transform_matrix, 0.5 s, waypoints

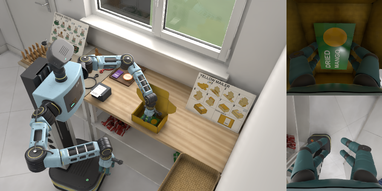R 455 -295 201, 0 0 -100, 1 -100 0, 32, tips 19 -24 131, 19 24 131, -19 23 131, -19 -24 131. L 530 246 18, 0 0 -100, -23 -97 -1, 74, tips 19 45 131, 19 -45 131, -19 -45 131, -19 45 131. Base. Camera 820 -883 1492, -20 66 -72, 95 32 3
right matrix: 1.000 0.013 0.000 0.455 0.013 -1.000 0.001 -0.295 0.000 -0.001 -1.000 0.201; gripper: 0.032; thumb: 0.019 -0.024 0.131; index: 0.019 0.024 0.131; middle: -0.019 0.023 0.131; ring: -0.019 -0.024 0.131
left matrix: 0.973 -0.231 0.004 0.530 -0.231 -0.973 0.005 0.246 0.002 -0.005 -1.000 0.018; gripper: 0.074; thumb: 0.019 0.045 0.131; index: 0.019 -0.045 0.131; middle: -0.019 -0.045 0.131; ring: -0.019 0.045 0.131
base: 0.000 0.000 0.000

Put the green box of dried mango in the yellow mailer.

right matrix: 1.000 0.013 0.000 0.455 0.013 -1.000 0.001 -0.295 0.000 -0.001 -1.000 0.200; middle: -0.019 0.024 0.131; ring: -0.019 -0.024 0.132
left matrix: 0.973 -0.231 -0.001 0.529 -0.231 -0.973 -0.003 0.245 -0.001 0.003 -1.000 0.017; gripper: 0.081; thumb: 0.019 0.049 0.131; index: 0.019 -0.050 0.131; middle: -0.019 -0.050 0.131; ring: -0.019 0.049 0.131
